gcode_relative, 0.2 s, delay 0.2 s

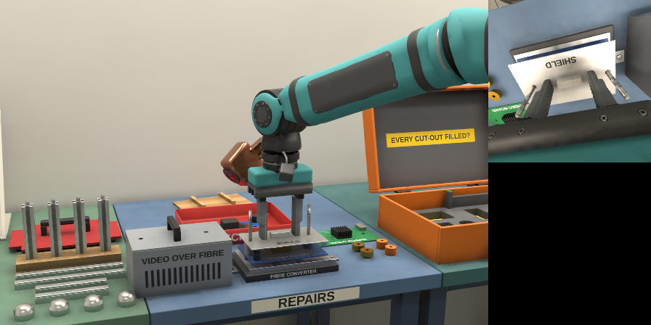R 579 114 71, 0 0 -100, 17 99 0, 54. Camera -357 670 454, 87 -45 -23, -46 -89 0

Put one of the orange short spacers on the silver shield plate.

G91 G1 X-0.6 Y-6.4 Z34.1
